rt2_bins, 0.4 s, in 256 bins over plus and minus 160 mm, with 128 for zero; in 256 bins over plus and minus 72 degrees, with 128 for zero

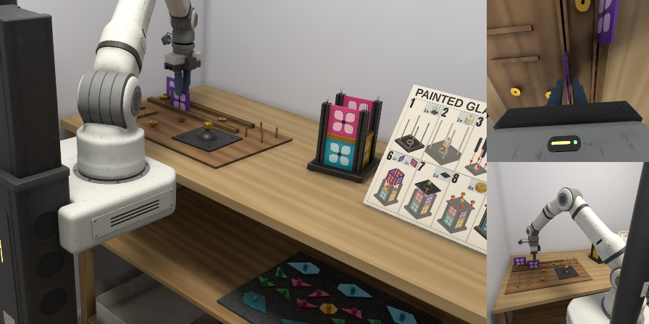R 578 334 81, 0 0 -100, 100 -1 0, 19. Base. Camera -669 -1005 626, 70 60 -39, 67 -74 6

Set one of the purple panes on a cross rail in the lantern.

0 128 128 127 128 128 128 253 128 128 128
